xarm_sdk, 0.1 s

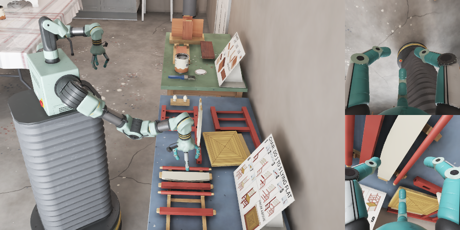R 481 -490 104, 11 -6 -99, 55 84 1, 92, tips 0 -54 147, 47 27 147, -47 27 147. L 402 440 253, 0 0 -100, 86 -50 0, 53, tips 0 34 147, 30 -17 146, -30 -17 146. Base. Camera -293 -1542 1244, 45 70 -56, 85 -53 2
right.set_servo_cartesian([480.7, -489.6, 104.4, 179.5, 7.0, 146.7])
right.set_gripper_position(551)
right.move_thumb(0.0, -54.1, 146.9)
right.move_index(47.1, 26.8, 146.7)
right.move_middle(-46.7, 26.8, 146.5)
left.set_servo_cartesian([402.4, 440.3, 253.2, -179.8, -0.1, 59.8])
left.set_gripper_position(315)
left.move_thumb(0.0, 34.5, 146.6)
left.move_index(29.8, -16.9, 146.1)
left.move_middle(-29.8, -16.9, 146.1)
base.move(0.0, 0.0, 0.0)

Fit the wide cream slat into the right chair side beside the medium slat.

right.set_servo_cartesian([468.1, -503.4, 84.1, 179.6, 0.2, 146.7])
right.set_gripper_position(550)
right.move_thumb(0.0, -54.3, 146.9)
right.move_index(47.3, 26.9, 146.7)
right.move_middle(-46.9, 26.9, 146.5)
left.set_servo_cartesian([402.4, 440.2, 253.3, -179.8, -0.1, 59.8])
left.set_gripper_position(319)
left.move_thumb(0.0, 34.7, 146.7)
left.move_index(30.2, -17.0, 146.2)
left.move_middle(-30.2, -17.0, 146.2)
